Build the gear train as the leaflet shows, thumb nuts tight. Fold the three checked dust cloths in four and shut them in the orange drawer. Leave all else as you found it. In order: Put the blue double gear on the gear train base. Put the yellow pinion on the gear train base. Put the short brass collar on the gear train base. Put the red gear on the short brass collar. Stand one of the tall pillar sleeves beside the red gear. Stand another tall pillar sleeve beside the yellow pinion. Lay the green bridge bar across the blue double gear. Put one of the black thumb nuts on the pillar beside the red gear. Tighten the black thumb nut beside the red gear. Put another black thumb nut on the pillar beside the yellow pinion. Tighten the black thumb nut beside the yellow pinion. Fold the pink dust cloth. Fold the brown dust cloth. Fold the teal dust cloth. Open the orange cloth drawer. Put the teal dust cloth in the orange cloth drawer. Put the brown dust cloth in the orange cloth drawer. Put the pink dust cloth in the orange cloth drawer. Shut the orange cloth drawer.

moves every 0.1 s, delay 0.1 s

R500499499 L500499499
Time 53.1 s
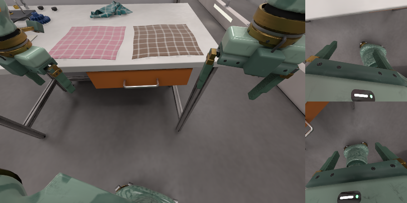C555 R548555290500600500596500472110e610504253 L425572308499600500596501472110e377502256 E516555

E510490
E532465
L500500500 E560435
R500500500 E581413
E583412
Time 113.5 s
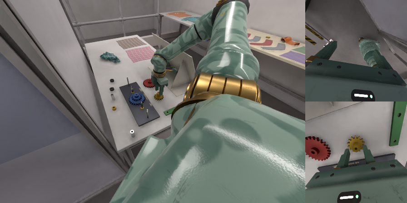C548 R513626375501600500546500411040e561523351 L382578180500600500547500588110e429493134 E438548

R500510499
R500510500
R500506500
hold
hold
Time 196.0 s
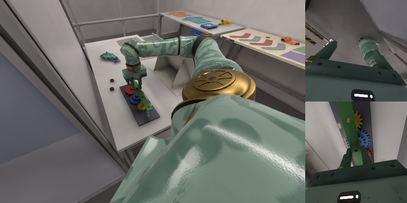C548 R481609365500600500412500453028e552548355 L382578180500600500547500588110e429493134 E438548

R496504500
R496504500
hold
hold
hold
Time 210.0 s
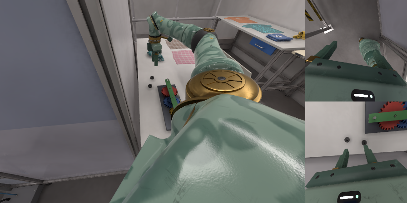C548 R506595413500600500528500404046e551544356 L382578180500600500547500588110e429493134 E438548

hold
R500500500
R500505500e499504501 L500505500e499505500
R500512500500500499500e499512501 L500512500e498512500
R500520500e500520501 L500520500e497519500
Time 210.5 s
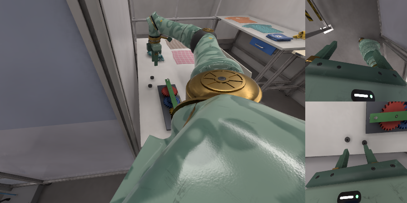C548 R506595413500600500528500404046e551544356 L382578180500600500547500588110e429493134 E438548

R499526500e500524501 L499526500e496522500
R500526500e501523501 L499526500e495523500
R500522499e501521501 L500522500e497521500
R501520499e501521501 L501520499500500499500e498520500
R501519500e501520501 L501520499e498520500
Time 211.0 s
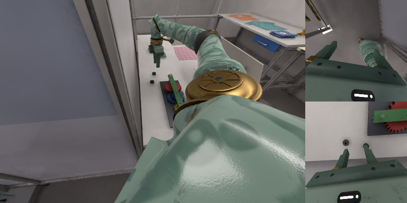C548 R510597411501600500528500404046e555545355 L386580178500600500547500588110e431493131 E438548

R500519500e501520501 L500519500500500500500e499520499
R500519499e501520501 L500520500e499520499
R501518499e502520501 L501519499e500519499
R501513500e502518501 L501513499e503517499
R501505500500500501500e502511500 Le504510499
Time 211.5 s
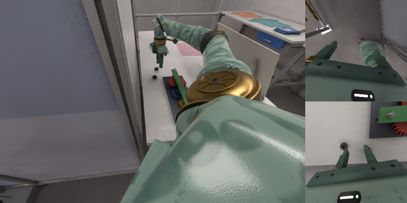C548 R515595408501600500528500404046e561544353 L390578176500600500547500588110e436492128 E438548

hold
R501499499 L501499499500500501500
hold
hold
R497502509500494500500
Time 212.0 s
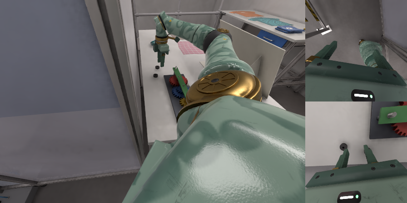C548 R515594408500600500528500404046e562543352 L391577175500600500547500588110e437491128 E438548

R494503518500487500500
R493505522500484499500
R493505523500484499500
R493504523500484499500
R493503521500485500500
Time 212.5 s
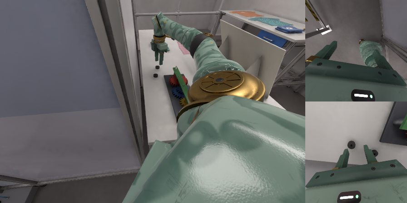C548 R512596419500600500551500414046e547547356 L391577175500600500547500588110e437491128 E438548

R496502513500490500500
hold
L501499500
hold
hold
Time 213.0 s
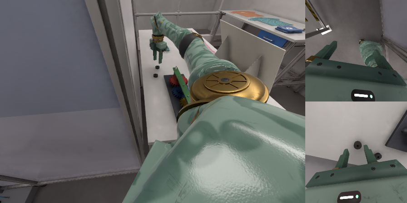C548 R511597422500600500559500419046e541547356 L391577175500600500547500588110e437491128 E438548

hold
R500506498
R500513496501501500500
R500517496
R500516496500501500500
R500514497
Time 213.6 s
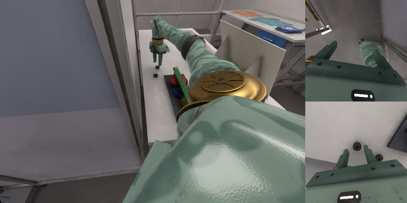C548 R510602421500600500558500418046e544550356 L391577175500600500547500588110e437491128 E438548

R500510499
R500509500
R500508500
hold
hold
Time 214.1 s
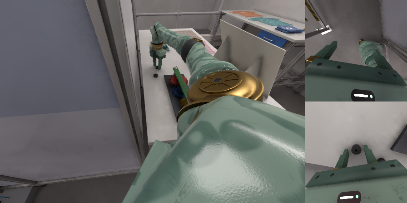C548 R510608421500600500558500418046e543552356 L391577175500600500547500588110e437491128 E438548

hold
R501500499500500500469
hold
R500500500
hold
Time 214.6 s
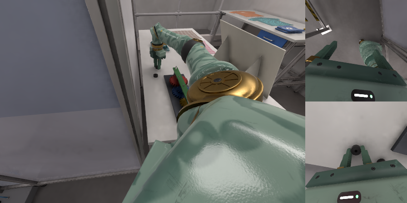C548 R510608420500600500558500418028e543552356 L391577175500600500547500588110e437491128 E438548

hold
hold
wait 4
R501490498
R502480497
R503475497
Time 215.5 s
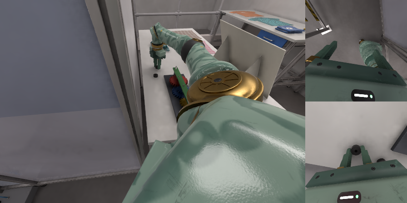C548 R511605420500600500558500418028e545550356 L391577175500600500547500588110e437491128 E438548

R504474496500499500500
R509471490500492500500
R515467484500485500500
R519464480499482500500
R519465479499482500500
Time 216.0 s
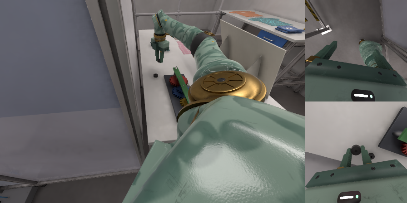C548 R515590415500600501569501427028e557544354 L391577175500600500547500588110e437491128 E438548

R519477480499482500500
R519489480499483500500
R519496480499483500500
R519496479499484500500
R519496479499484500500
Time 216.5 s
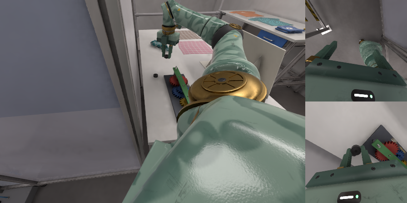C548 R525582405500600502588501452028e572537348 L391577175500600500547500588110e437491128 E438548

R519496480499484500500
R519496480499484500500
R517496480499484500500
R513498486499489500500
R508500492499494500500
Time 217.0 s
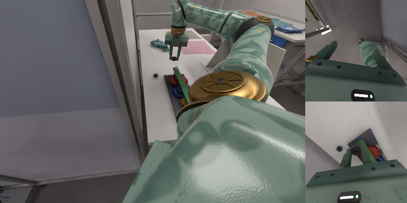C548 R534580395500600501598500478028e583532340 L391577175500600500547500588110e437491128 E438548

R506501495499496500500
R505501495499496500500
hold
hold
hold
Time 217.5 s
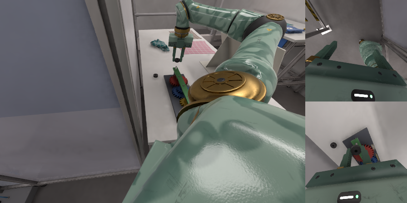C548 R537580392500600500599500484028e585531338 L391577175500600500547500588110e437491128 E438548

hold
R501499499
hold
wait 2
R500503499
R500506499
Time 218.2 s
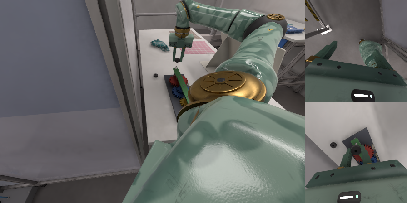C548 R537581392500600500599500484028e585531338 L391577175500600500547500588110e437491128 E438548

R500508498
R500508498
R500508499
R501507499
R501504500
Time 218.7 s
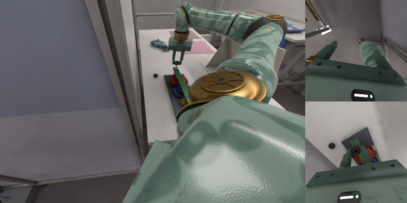C548 R537585392500600500599500484028e586531338 L391577175500600500547500588110e437491128 E438548

hold
R500500500
hold
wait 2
R500501499
R500503499
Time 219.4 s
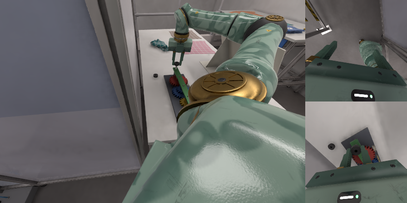C548 R537586392500600500599500484028e586531338 L391577175500600500547500588110e437491128 E438548

R500503500
R500502500
R500501500
hold
R501500500
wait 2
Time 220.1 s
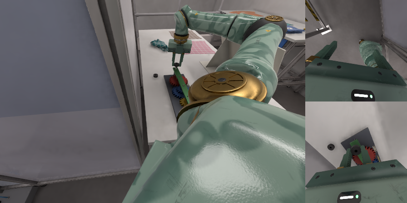C548 R537587392500600500599500484028e586532338 L391577175500600500547500588110e437491128 E438548

R500501499
R500502499
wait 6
R500500499
hold
hold
hold
hold
hold
R500501499
R500502499
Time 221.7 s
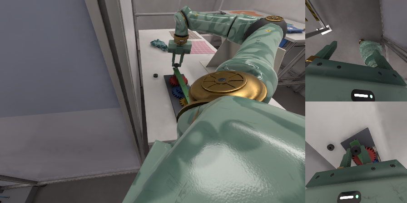C548 R537588392500600500599500484028e586532338 L391577175500600500547500588110e437491128 E438548

hold
hold
hold
R500501499
R500502499
hold
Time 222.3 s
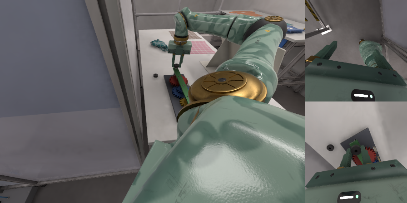C548 R537589392500600500599500484028e586532338 L391577175500600500547500588110e437491128 E438548

hold
hold
R500501499
R500502499
hold
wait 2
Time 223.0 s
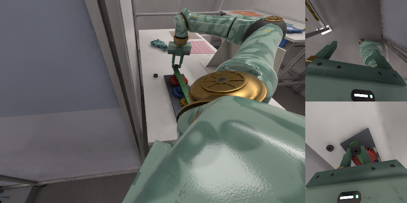C548 R537590392500600500599500484028e586532338 L391577175500600500547500588110e437491128 E438548

hold
R500501499
R500502499
hold
R500501498500500500500
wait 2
R500502498
R500503498
hold
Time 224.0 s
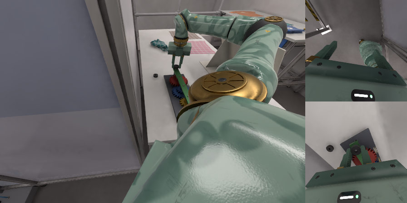C548 R537590392500600501599500484028e586532338 L391577175500600500547500588110e437491128 E438548

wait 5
R500502498499502500500
R500502498499514500500
R500502498500528500500e500505501
R500502498500535500500
R500502498500536500500
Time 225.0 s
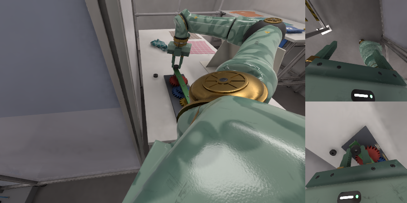C548 R537590392500600501589500453028e586533338 L391577175500600500547500588110e437491128 E438548

R500502498500537500500
R500502498500537501500e501506500
R501502498500537501500
R501502498500536500500
R501502498500536500500
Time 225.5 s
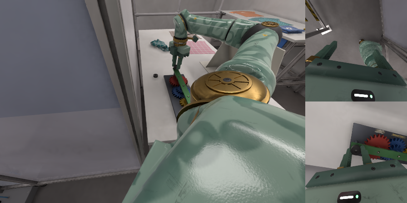C548 R537590392501600500542500409028e586535338 L391577175500600500547500588110e437491128 E438548

R501502498501537500500
R501502497501537500500e502506499
R501502497501537500500
R501502497500537500500
R501502497500537500500
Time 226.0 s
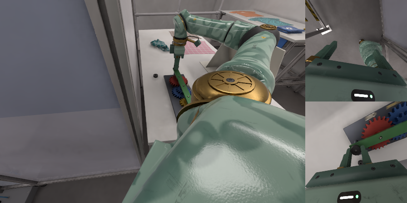C548 R537590392501600500478501402028e586537338 L391577175500600500547500588110e437492128 E438548

R501502496500536500500
R501502496500536500500e502504498
R501502496500537500500e502505498
R501502496500537500500e502505498
R501502496500537500500e502506499
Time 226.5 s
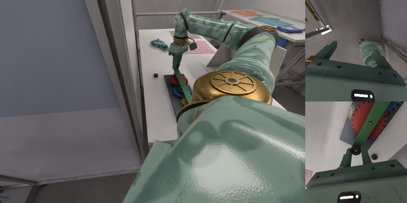C548 R537590392500600500423500436028e586538338 L391577175500600500547500588110e437491128 E438548

R501502496500534500500
R501502495500522500500
R500502495499509500500
hold
hold
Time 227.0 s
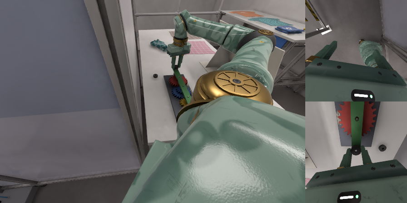C548 R537591392500600501407500464028e586540338 L391578175500600500547501588110e437492128 E438548

R500502495498515500500
R500502495499529500500
R500502495499536500500
R500502495499536500500
R500502495499536500500e500505500
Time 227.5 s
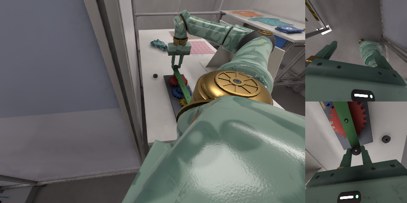C548 R537591392500600501400500509028e586540338 L391578175500600500547501588110e437492128 E438548

R500502495499536500500e500506500
R499502495499537501500e500506500
R499502495499537501500e500505500
R499502495499537501500e500505500
R499502495499536501500e500505500
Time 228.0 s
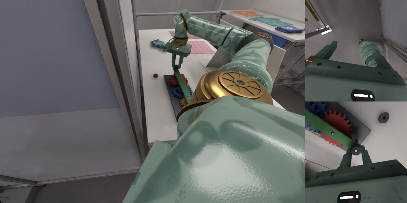C548 R537590392500600500427500568028e586542338 L391577175500600500547501588110e437491128 E438548

R499502495499536501500e501505499
R499502496499537501500e500505500
R498502496499537501500
R498502496500536501500
R498502496500536501500
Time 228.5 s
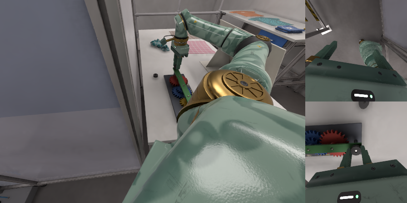C548 R537590392500600500483500599028e585544338 L391577175500600500547501588110e437491128 E438548

R498501496500536501500
R498501496500537501500e501508500
R498501496500537501500
R498501497500536501500
R498501497500533501500
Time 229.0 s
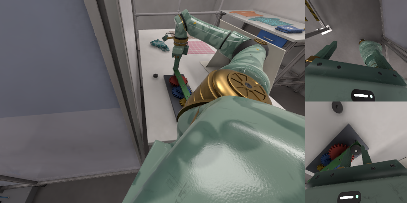C548 R537590392500600500547500588028e585547338 L391577175500600500547501588110e437491128 E438548

R498501497500522501500
hold
hold
hold
R498501497500500500515
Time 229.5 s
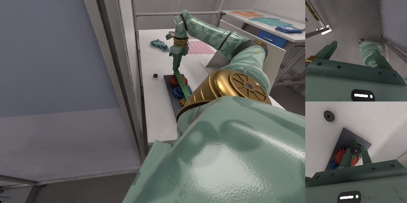C548 R537590392500600500563500578028e585547338 L391577175500600500547500588110e437491128 E438548

R498500497500500500514
hold
hold
hold
hold
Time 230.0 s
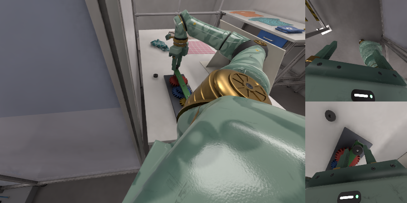C548 R537590391500600500563500578042e585547338 L391577175500600500547500588110e437491128 E438548

hold
R501500500499479500500
R501500500499459500500e500498501
R500500500499449500500
R500499500500449500500
R500499500500449500500
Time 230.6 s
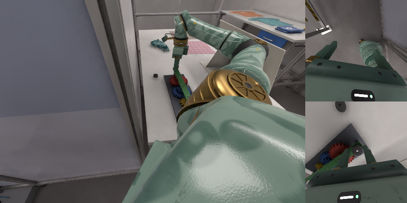C548 R537590391500600499511501599042e586545338 L391577175500600500547500588110e437491128 E438548

R501500499499449500500e501496499
R500500499499448500500
R500499500499448500500
R501499500499449500500
R501500500499449500500e500497500
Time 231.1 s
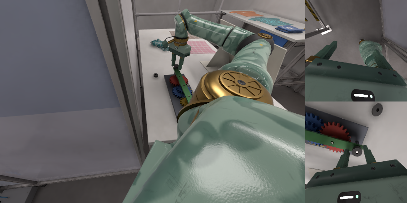C548 R537590391500600499427501568042e586541338 L391576175500600500547500588110e438491128 E438548

R500500500500449500500
R500499500500449500500
R501499500499449500500
R500500500499452500500e500497500
R500500500500469500500
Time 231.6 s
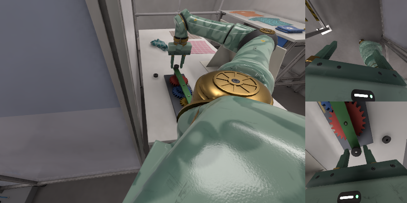C548 R537590391501600499402500482042e586539338 L391577175500600500547500588110e437491128 E438548

R500499500500488500500
R501500500500498500500
hold
hold
hold
R500499499500480500500
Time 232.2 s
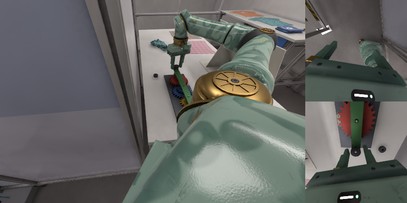C548 R537590391500600500407500464042e586539338 L391577175500600500547500588110e437491128 E438548

R500499499499459500500
R500499500499449500500e500496500
R501500500499448500500
R500500500500449500500
R500500500500449500500e501498499
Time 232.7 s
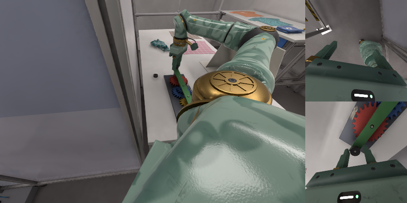C548 R537591391501600500457500410042e586537338 L391577175500600500547500588110e437491128 E438548

R500499500499449500500
R501499500499449500500
R501500500499448500500
R500499500499448500500e500495499
R500499500499449500500
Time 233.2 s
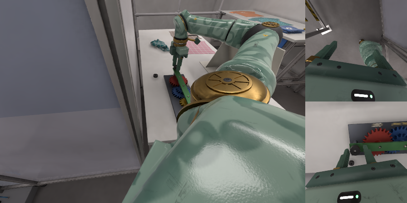C548 R537591391500600500547500412042e586534338 L391577175500600500547500588110e437492128 E438548

R500500500500449500500e500499500
R500499500500449500500
R501499499499452500500
R501500499499469499500
R500500500
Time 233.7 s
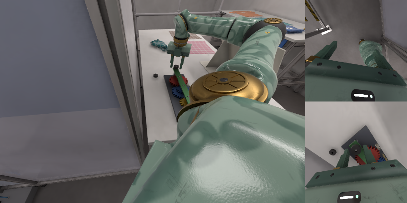C548 R537590391500600500598500480042e586532338 L391577175500600500547500588110e437491128 E438548

R499499500500498500500
hold
hold
hold
R501501501500500500473
R501501503
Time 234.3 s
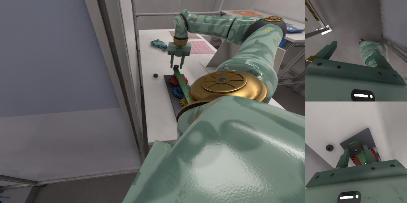C548 R537590391500600500599500485039e586532338 L391577175500600500547500588110e437491128 E438548

hold
hold
hold
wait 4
R501501502501520500500
R501501502501539500500e501506500
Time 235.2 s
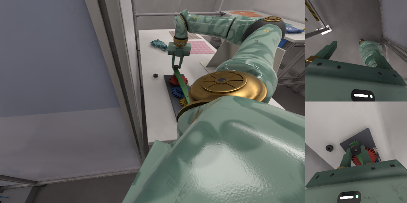C548 R537590392500600500598500482028e585532338 L391577175500600500547500588110e437491128 E438548

R501501502501548500500
R501501502502549500500
R501501502502549500500
R502501502502549500500e501506500
R502501502502549500500
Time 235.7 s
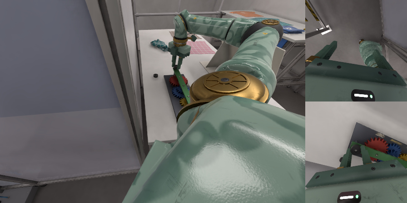C548 R537590392500600500552500414028e585535339 L391577175500600500547500588110e437491128 E438548

R502500501502549500500
R502500501502549500500
R502500500502546500500e501507500
R502500500502530499500
hold
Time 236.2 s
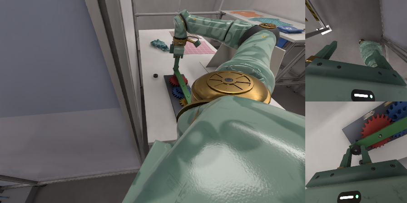C548 R537591392500600499472499404028e585538339 L391577175500600500547500588110e437491128 E438548

hold
hold
R503500499501520500500
R503500499501539500500
R502500499501548499500
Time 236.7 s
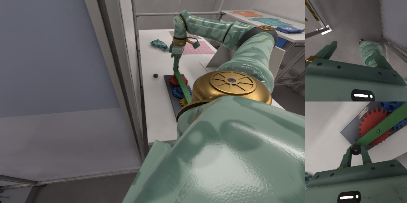C548 R537591392500600500451500413028e586538338 L391577175500600500547500588110e437492128 E438548

R502500499501549499500
R502500498501549499500e501505499
R502500498501549499500
R501500498501549499500
R501500498501549499500e500506500
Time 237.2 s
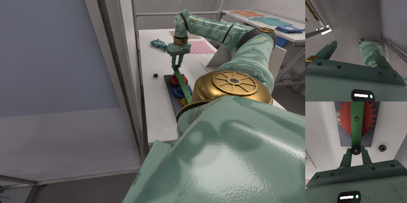C548 R537590392500600499402499481028e586539338 L391577175500600500547500588110e437491128 E438548

R501500498500549499500
R500500497500546499500
R500500497500529500500
R500500498500511500500
hold
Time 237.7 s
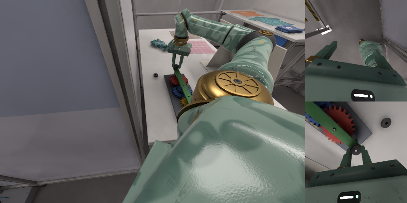C548 R537590392500600500412500547028e586540338 L391576175500600500547501588110e437491128 E438548

hold
R499500498500520500500
R499500498500539500500e501506499
R499500498500548500500
R499500498501549500500
